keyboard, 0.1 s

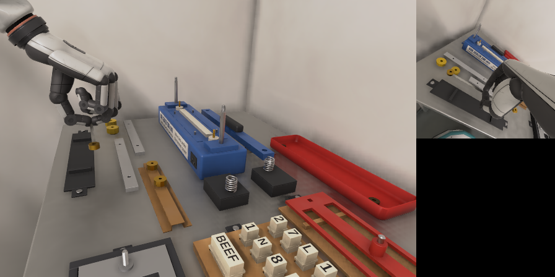R -239 202 534, 0 100 0, 92 0 39, 0, tips 24 56 154, 27 73 156, 9 62 99, -14 58 88, -30 56 80. Base. Camera 266, 2 38 93, 100 -5 0

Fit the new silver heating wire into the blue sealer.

> d21 r7 w8
